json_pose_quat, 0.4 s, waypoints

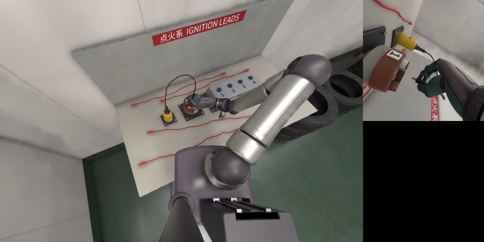R 484 75 167, 81 56 -17, -55 83 9, 10, tips 16 32 124, 24 58 126, 7 57 125, -10 43 56, -22 42 51. Base. Camera 4 152 837, 43 -1 -90, -2 -100 0
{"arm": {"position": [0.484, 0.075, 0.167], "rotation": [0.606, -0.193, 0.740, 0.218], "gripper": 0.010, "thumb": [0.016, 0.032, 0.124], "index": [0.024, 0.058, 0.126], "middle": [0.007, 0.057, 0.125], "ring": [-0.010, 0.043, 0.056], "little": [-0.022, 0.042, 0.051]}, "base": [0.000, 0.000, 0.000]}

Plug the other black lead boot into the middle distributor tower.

{"arm": {"position": [0.485, 0.075, 0.141], "rotation": [0.612, -0.198, 0.736, 0.212], "gripper": 0.000, "thumb": [0.018, 0.050, 0.118], "index": [0.022, 0.048, 0.122], "middle": [0.006, 0.050, 0.122], "little": [-0.021, 0.042, 0.050]}}
